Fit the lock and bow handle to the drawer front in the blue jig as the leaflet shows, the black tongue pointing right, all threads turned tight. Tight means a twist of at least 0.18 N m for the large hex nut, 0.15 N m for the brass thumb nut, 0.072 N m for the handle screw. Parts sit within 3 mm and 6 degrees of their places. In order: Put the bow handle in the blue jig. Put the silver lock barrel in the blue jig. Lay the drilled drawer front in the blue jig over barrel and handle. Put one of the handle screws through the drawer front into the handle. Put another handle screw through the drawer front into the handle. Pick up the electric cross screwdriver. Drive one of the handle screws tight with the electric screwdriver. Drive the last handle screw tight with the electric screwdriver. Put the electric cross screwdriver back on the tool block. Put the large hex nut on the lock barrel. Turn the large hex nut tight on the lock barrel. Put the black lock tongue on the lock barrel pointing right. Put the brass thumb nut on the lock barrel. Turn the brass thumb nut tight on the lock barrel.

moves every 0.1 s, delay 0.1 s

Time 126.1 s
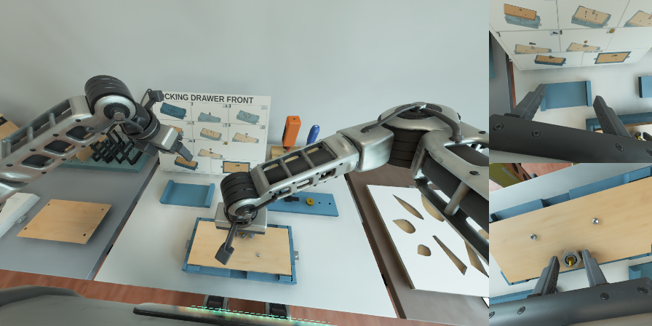C549 R499617286500600501400500502039e567542300 L451586332513594532593500463079e388557275

R500500500500445500500
R500500500500445500500
R500500500500445500500
R500499500500447500500
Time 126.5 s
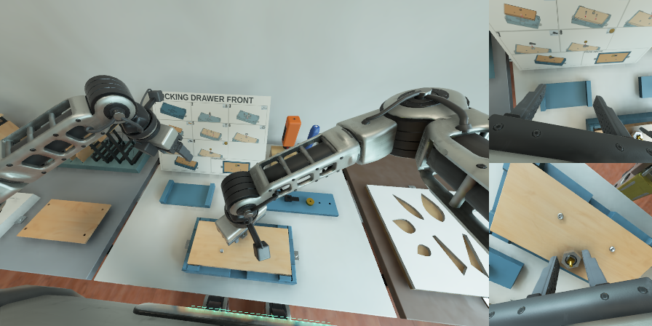C549 R499617286500600500430500429039e565537301 L451586332513594532593500463079e388557275

R500499500500464500500
R500500500500485500500
hold
R500500500500500500461
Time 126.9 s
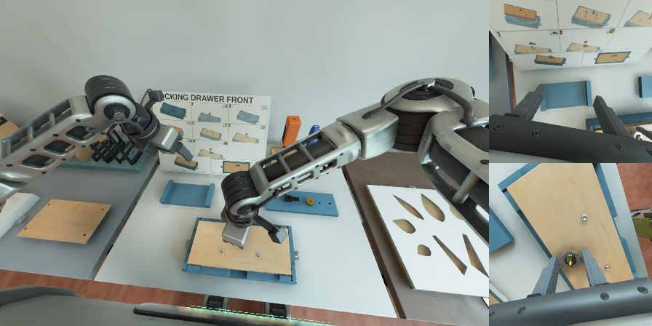C549 R499617286500600500466500406039e564534302 L451586332513594532593500463079e388557275

hold
R500500500
hold
hold
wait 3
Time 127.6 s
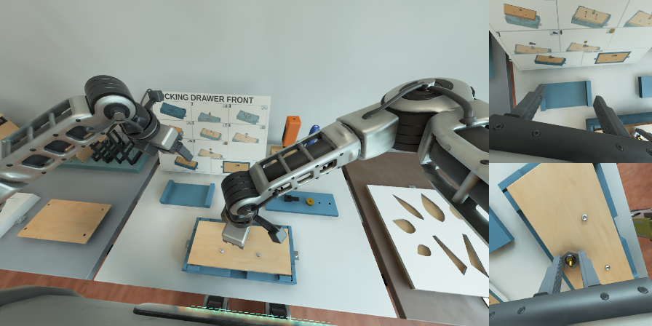C549 R499617286500600500466500406027e564534302 L451586332513594532593500463079e388557275

R500500500500501500500
R500500500500518500500
R500500500500539500500
R500500500500552500500
R500500500500555500500
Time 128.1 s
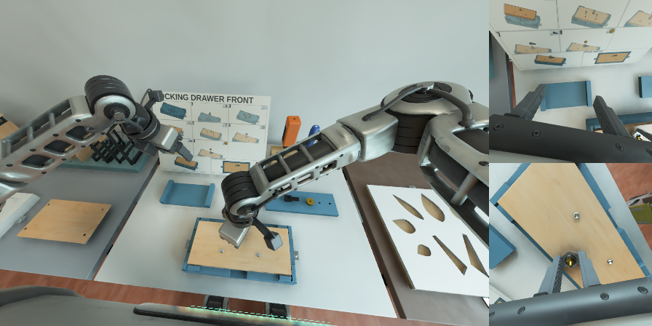C549 R499617286500600500442500419027e565535302 L451586332513594532593500463079e388557275

R500500501500555500500
R501500501500554500500
R501500501500555500500
R501500501500555499500
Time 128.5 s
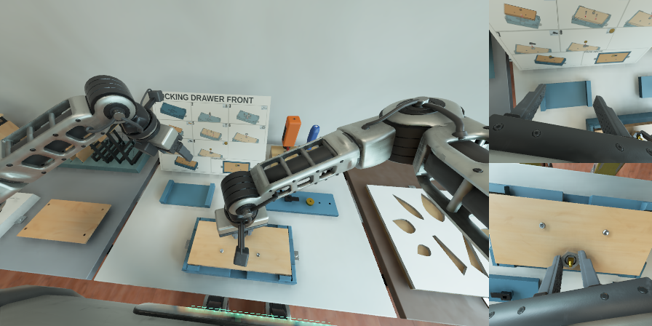C549 R499617286500600500401500485027e567540301 L451586332513594532593500463079e388557275

R501500501500555499500
R501500500501555499500
R501500500501555500500
R501500500500555500500
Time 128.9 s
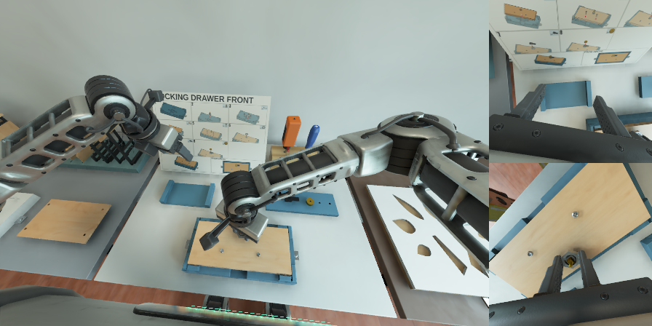C549 R499617286500600500421500562027e568546299 L451586332513594532593500463079e388557275

R502500500500555500500
R502500500500555499500
R502500500500555499500
R501500500500555499500
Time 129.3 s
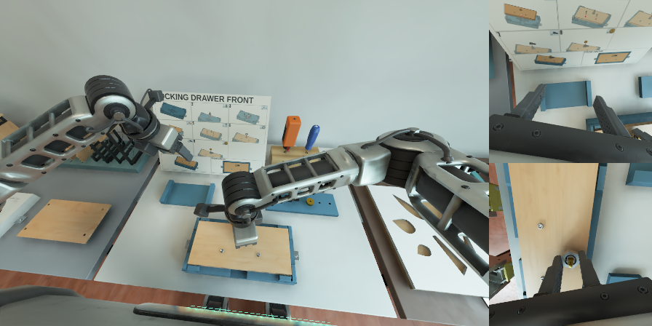C549 R499617286500600500500500600027e570554296 L451586332513594532593500463079e389557275

R501500500500554500500
R501500499500554500500
R501500499500555500500
R501500499499555500500e501514493
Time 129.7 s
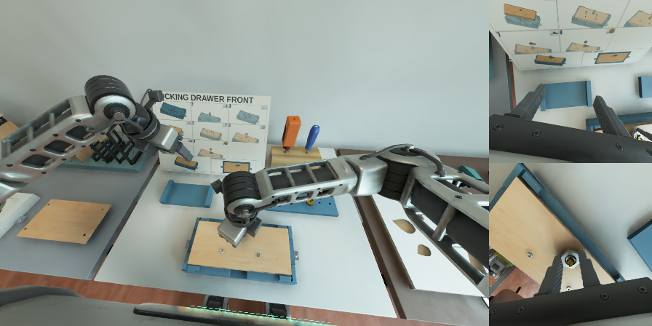C549 R499617286500600500572500570027e571561293 L451586332513594532593500463079e388557275

R501500499499555500500
R501500499500555500500
R501500499500555500500
R500500499500554500500
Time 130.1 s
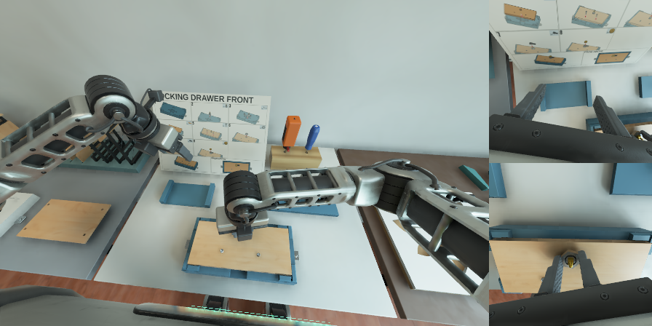C549 R499617286499600500600501506027e572566291 L451586332513594532593500463079e388557275

R500500499499554500500
R500500499499553500500
R500500499500537500500
R500500500500516500500
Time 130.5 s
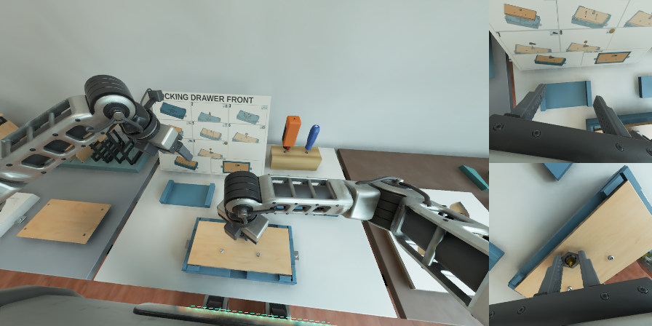C549 R499617286500600500574500433027e571573285 L451586332513594532593500463079e388557275

hold
hold
R500500500500500500512
hold
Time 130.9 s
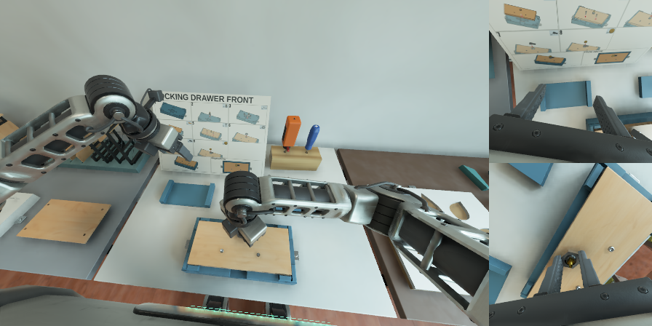C549 R499617286500600500564500423027e570575285 L451586332513594532593500463079e388557275

R500500500500498500500
R500500500500481500500
R500500500500460500500
R500500500500449500500
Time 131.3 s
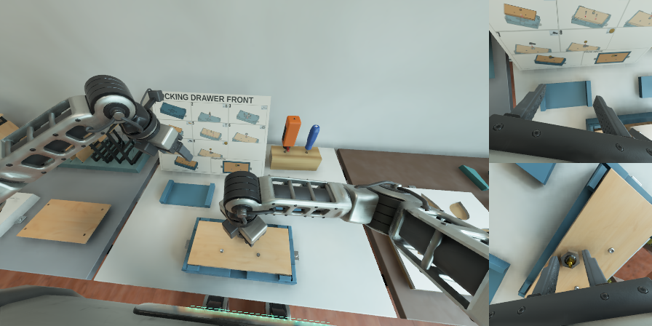C549 R499617286500600500577500436039e571572287 L451586332513594532593500463079e388557275

R500500500501446500500
R500500500501445500500
R500500500500445500500
R499499500500445500500
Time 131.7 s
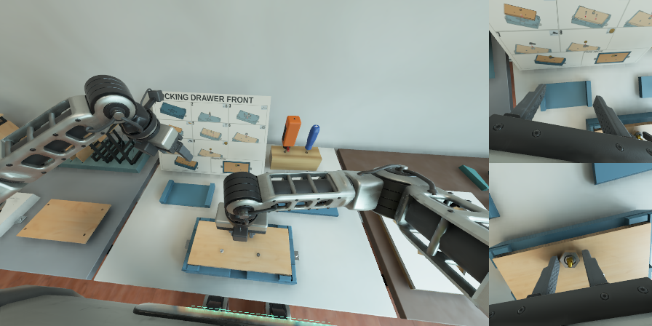C549 R499617286500600501600500501039e571566290 L451586332513594532593500463079e388557275

R499499500500445500500
R500500499500445500500
R500500500500446500500
R500500500500446500500
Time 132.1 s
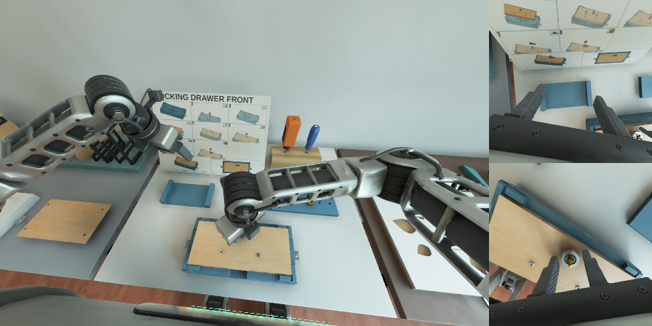C549 R499617286500600500569500573039e571559294 L451586332513594532593500463079e388557275

R500500500500445500500
R500500500500445500500
R500500500500445500500
R500500500500445500500
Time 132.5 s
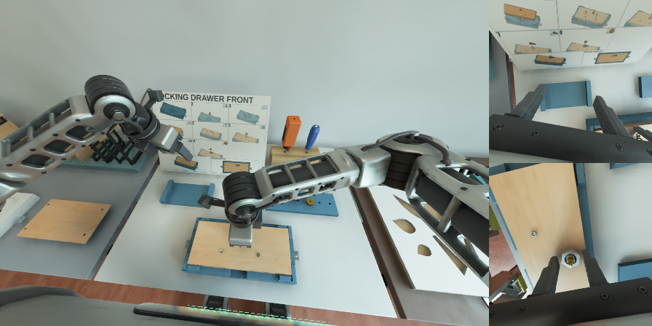C549 R499617286499600500495500600039e570552297 L451586332513594532593500463079e388557275

R500500500500446500500
R500500500500446500500
R500500500500445500500
R500500500500445500500
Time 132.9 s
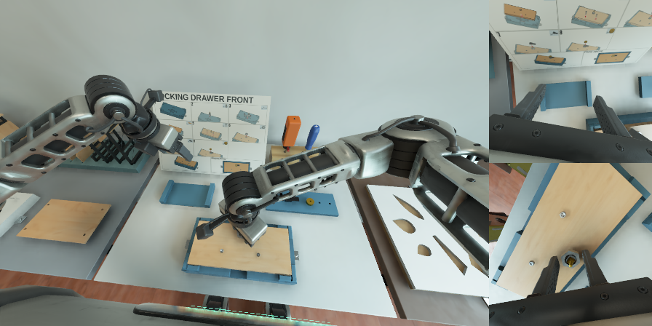C549 R499617286499600500425500566039e568546299 L451586332513594532593500463079e388557275

R500499500500445500500
R500500500500445500500
R500500500500445500500
R500500500500446500500
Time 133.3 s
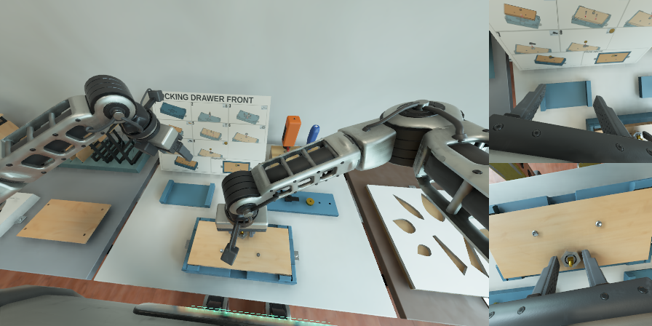C549 R499617286499600500400499491039e567540301 L451586332513594532593500463079e388557275

R500500500500446500500
R500500500500445500500
R500500500500446500500
R500500500501463500500
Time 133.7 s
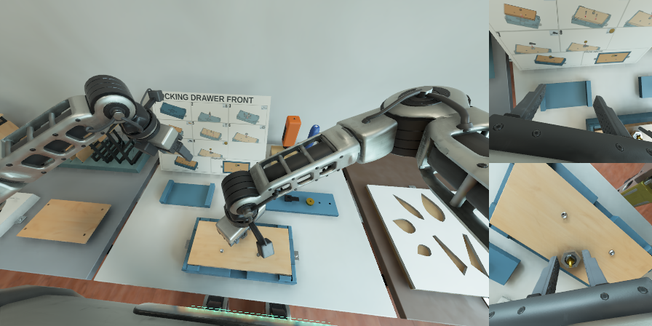C549 R499617286500600500437499422039e565535302 L451586332513594532593500463079e388557275

R500500500501485500500
R500500500500497500500
R500500500500500500461
hold
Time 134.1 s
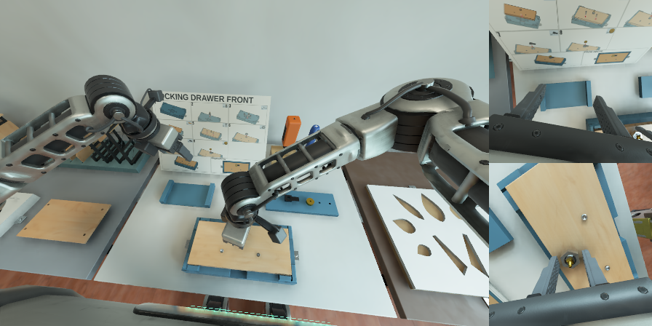C549 R499617286500600500466500406039e564534302 L451586332513594532593500463079e388557275

hold
hold
hold
hold
hold
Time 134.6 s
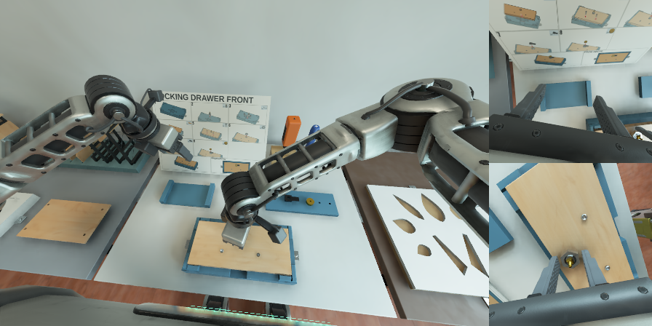C549 R499617286500600500466500406027e564534302 L451586332513594532593500463079e388557275

hold
R500500500500501500500
R500500500500518500500
R500500500499539500500
R500500500499552500500
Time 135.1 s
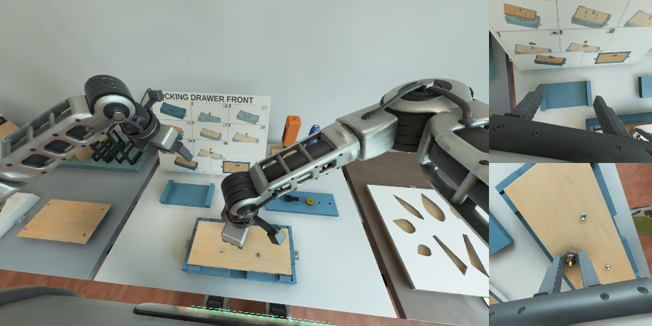C549 R499617286500600500457500410027e564534302 L451586332513594532593500463079e388557275

R500500500500555500500
R501500500500555500500
R501500500500555500500e504509498
R501500500499555500500
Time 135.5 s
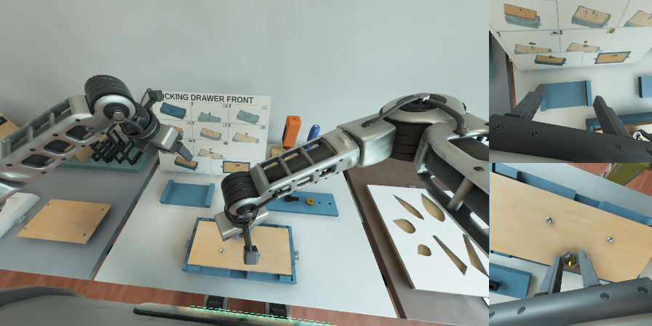C549 R499617286500600500406500466027e566539301 L451586332513594532593500463079e388557275

R501500500499555500500
R501500500500555499500
R501500500500555499500
R501500500500555500500
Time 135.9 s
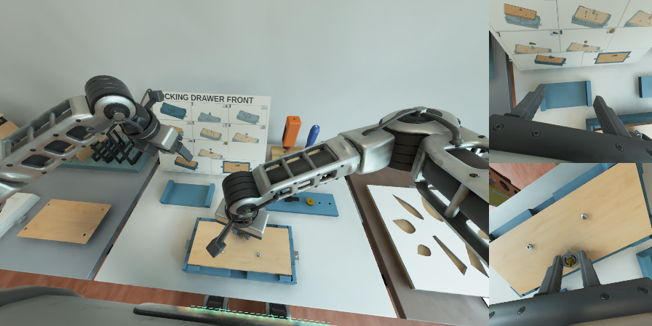C549 R499617286499600500411500545027e568544300 L451586332513594532593500463079e388557275

R501500500500554500500
R501500500499554500500
R501500500499555500500
R501500500500555500500
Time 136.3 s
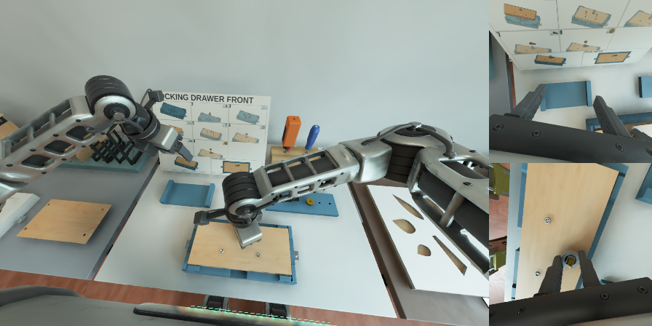C549 R499617286499600500470500595027e570550298 L451586332513594532593500463079e388558275

R501500500500555499500
R501500500499555499500
R501500500499555500500
R501500500500555500500
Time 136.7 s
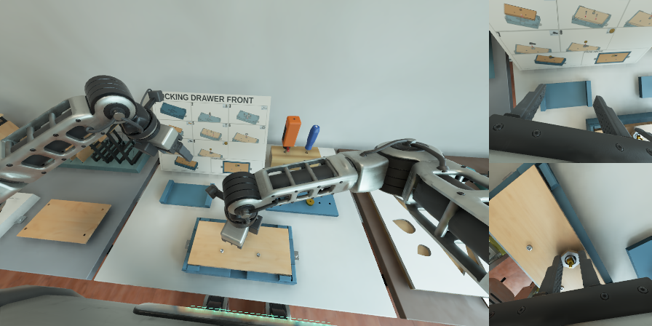C549 R499618286499600500548500588027e571557295 L451586332513594532593500463079e388557275

R501500500500555500500
R501500500500555500500
R501500499500555500500
R501500499499555499500
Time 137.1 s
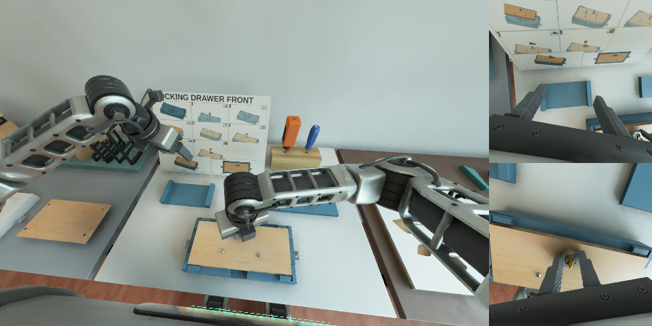C549 R499618286499600500597501526027e572564291 L451586332513594532593500463079e388558275

R500500500499555499500
R500500500500555500500
R500500500500553500500
R501500500500536500500
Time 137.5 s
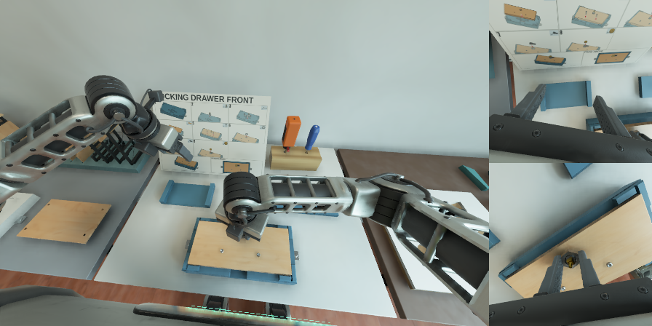C549 R499618286500600500585500448027e571572287 L451586332513594532593500463079e388558275

R500500500500515500500
hold
hold
R500500500500500500512
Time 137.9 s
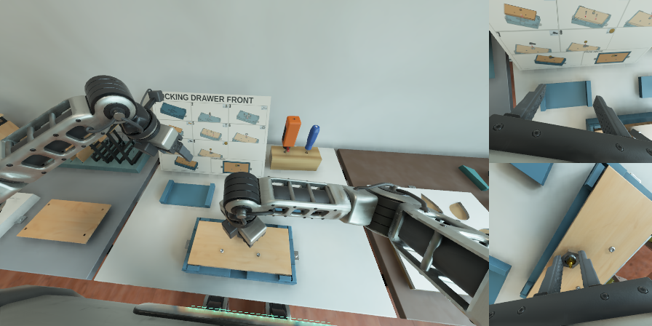C549 R499618286500600500564500423027e570575284 L451586332513594532593500463079e388557275

hold
hold
hold
R500500500500492500500
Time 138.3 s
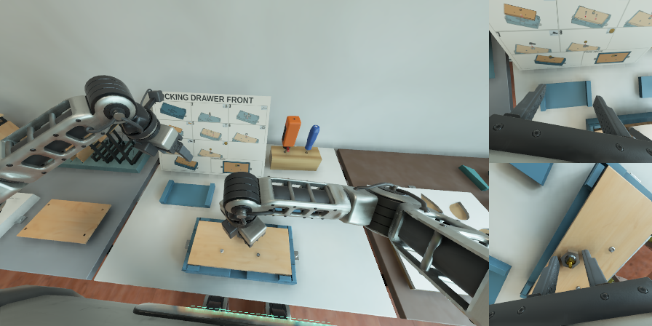C549 R499618286500600500564500423039e570575284 L451586332513594532593500463079e388558275

R500500500500471500500
R500500500500453500500
R500500500500446500500
R500500500501445500500
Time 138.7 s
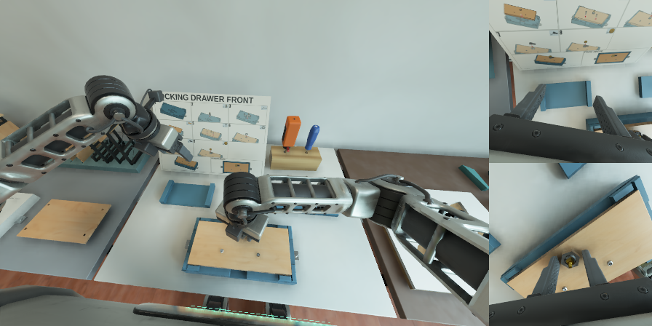C549 R499618286500600500592500461039e571572287 L451586332513594532593500463079e388558275

R500500500501445500500
R500499499500446499500
R500499500500446499500
R500500500500445500500
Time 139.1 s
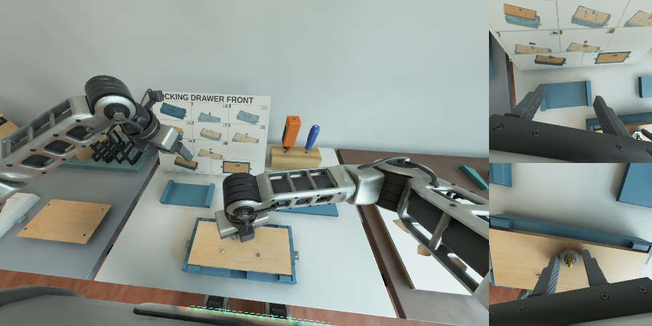C549 R499618286500600501592499539039e571564292 L451586332513594532593500463079e388558275

R500500500500445500500
R500500500500445500500
R500500500500445500500
R500500500500445500500
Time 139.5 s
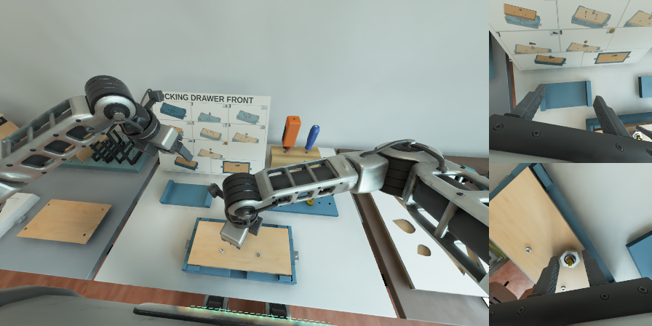C549 R499618286500600501535499594039e571556295 L451586332513594532593500463079e388558275

R500500500500446500500
R500500500500446500500
R500500500500445500500e495482506
R500500500500445500500
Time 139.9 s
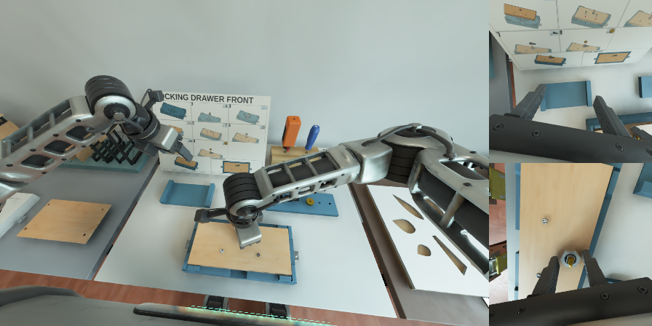C549 R499618286499600501457499590039e570550298 L451586332513594532593500463079e388557275

R500500500500445500500
R500500500500445500500
R500500500501445500500
R500499500501446500500
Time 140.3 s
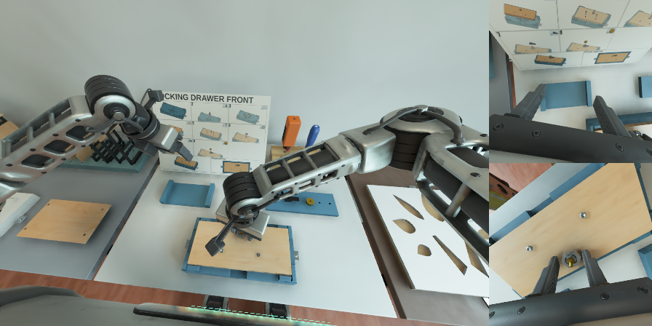C549 R499618286499600500405499531039e568543300 L451586332513594532593500463079e388557275

R500500499500446499500
R499500500500445499500
R500500500500445499500
R500500500500445500500
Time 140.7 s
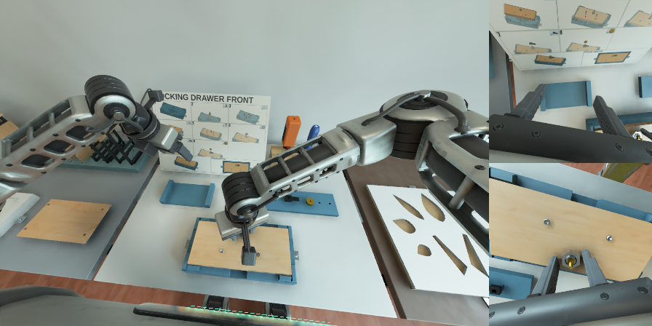C549 R499618286499600500412500453039e565537301 L451586332513594532593500463079e388557275

R500500500500445500500
R500500500500454500500
R500500500500474500500
R500500500
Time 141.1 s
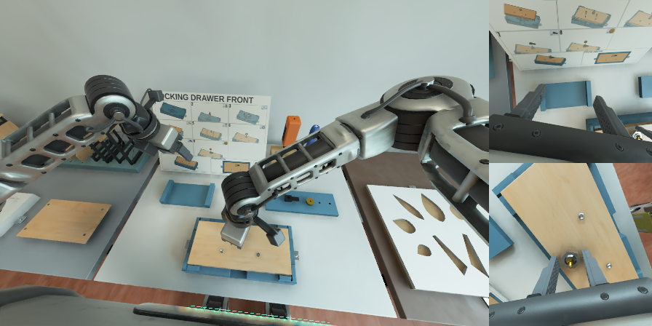C549 R499618286500600500463500407039e563533302 L451586332513594532593500463079e388557275

hold
R500500500500501500461
hold
R500500500500500500500
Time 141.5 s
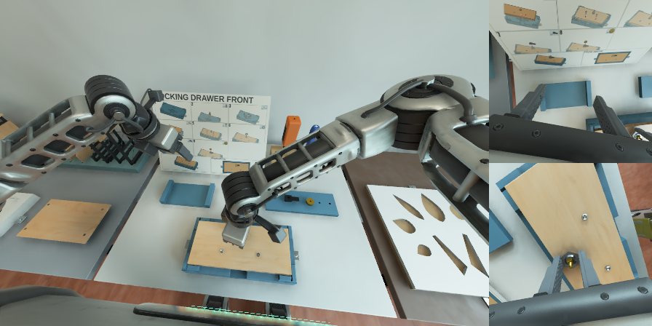C549 R499618286499600500466500406027e563533302 L451586332513594532593500463079e388557275

hold
R500500500500508500500
R500500500500529500500
R500500500500547500500
R500500500500554500500
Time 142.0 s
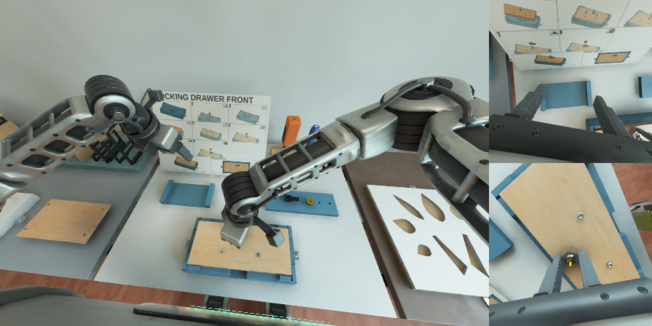C549 R499618286500600500449500414027e564534302 L451586332513594532593500463079e388557275

R500500500500555500500
R500500500500555501500
R500500500500554501500
R500500500499555500500
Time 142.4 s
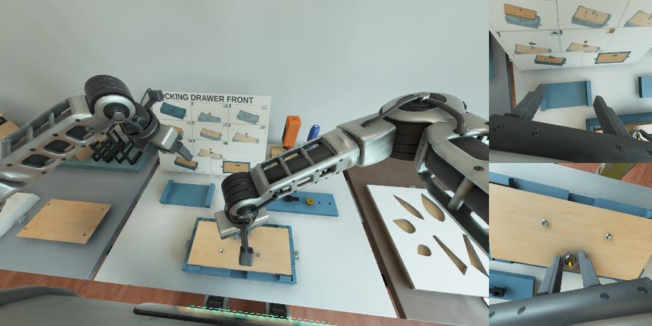C549 R499618286499600500403499476027e566539301 L451586332513594532593500463079e388557275

R501500501499555500500
R501500500500555500500
R501500500500555500500
R501500500500555500500e503510497
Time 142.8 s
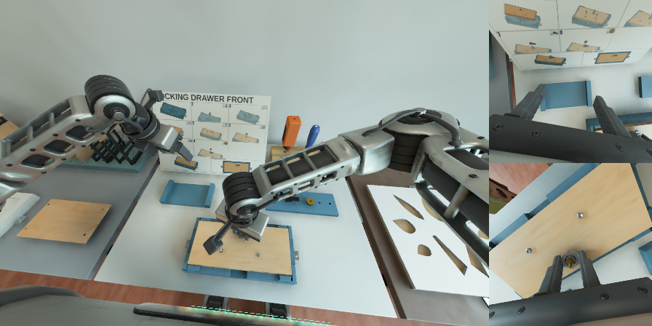C549 R499618286499600500415499553027e568545300 L451586332513594532593500463079e389557275

R501500500500555500500
R501500500500555500500
R501500500499555500500
R501500500499555500500
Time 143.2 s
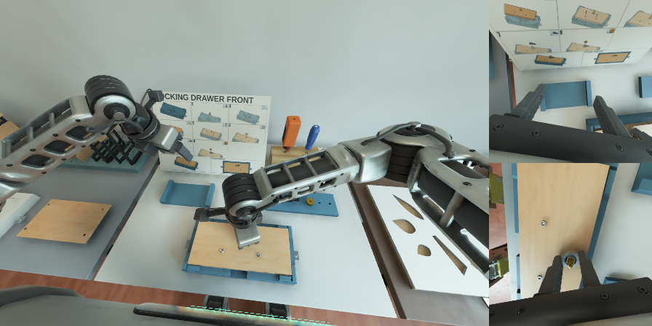C549 R499618286499600501480499598027e570550298 L451586332513594532593500463079e389557275

R501500500500555500500
R501500500500555500500
R501500500500554500500
R501500500500554500500
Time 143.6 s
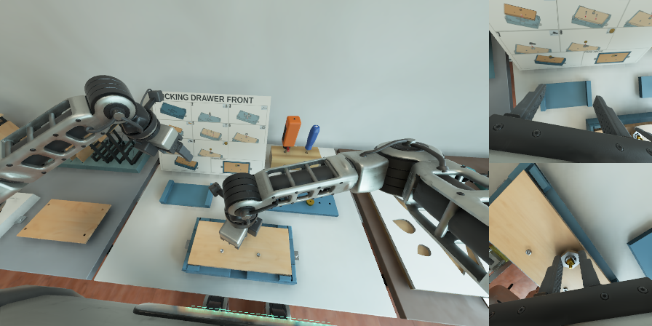C549 R499618286499600501557500582027e571557295 L451586332513594532593500463079e388557275

R501500500500555500500
R501500500499555500500
R501500500499555500500
R501500499500555500500
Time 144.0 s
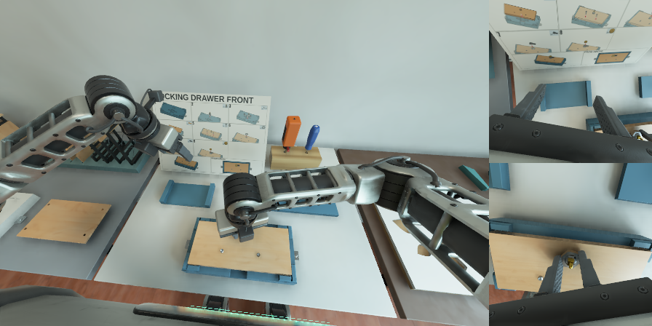C549 R499618286499600501599500516027e571564291 L451586332513594532593500463079e388557275

R501500499500555500500
R500500500500555500500
R500500500499546500500
R500500500500526500500
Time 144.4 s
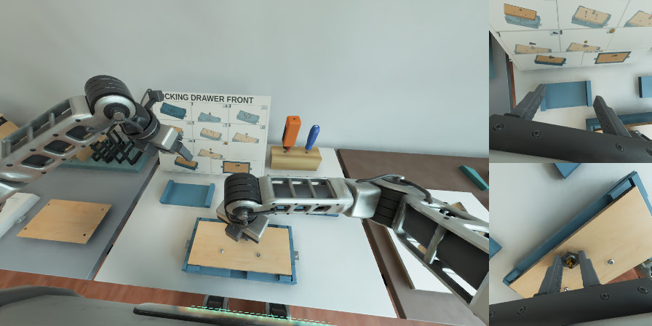C549 R499618286500600501580501440027e571572286 L451586332513594532593500463079e388557275

R500500500500508500500
hold
hold
R500500500500500500512
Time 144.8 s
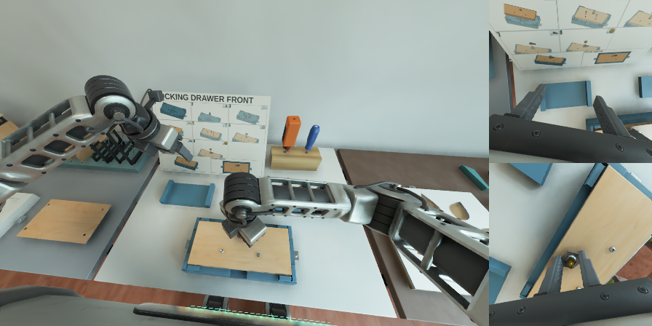C549 R499618286500600500564500423027e570575285 L451586332513594532593500463079e388558275

hold
hold
hold
R500500500500491500500
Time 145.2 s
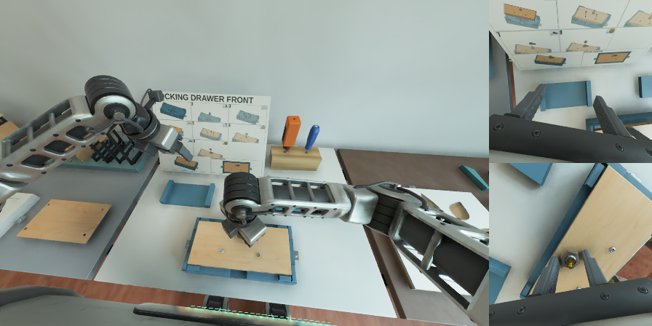C549 R499618286500600500564500423039e570575285 L451586332513594532593500463079e388557275

R500500500500471500500
R500500500500453500500
R500500500500446500500
R500500500500445500500
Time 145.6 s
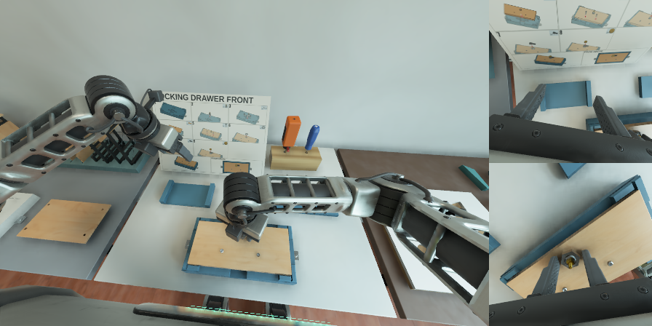C549 R499618286500600500592500462039e571571287 L451586332513594532593500463079e388557275

R500499500500446500500
R500499500500446500500
R500500499500445500500
R500500499500445500500
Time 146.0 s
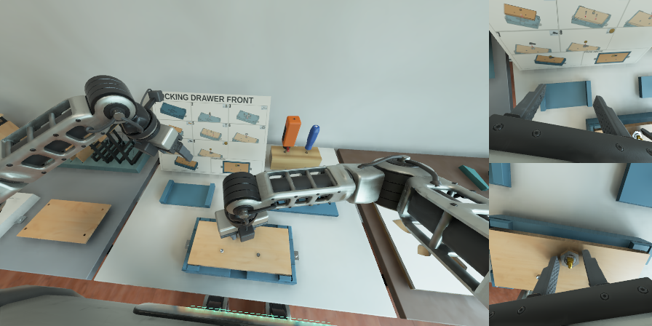C549 R499618286500600500592500539039e571563292 L451586332513594532593500463079e388557275

R500500500500445500500
R500500500500445500500
R500500500500445500500
R500500500500445500500
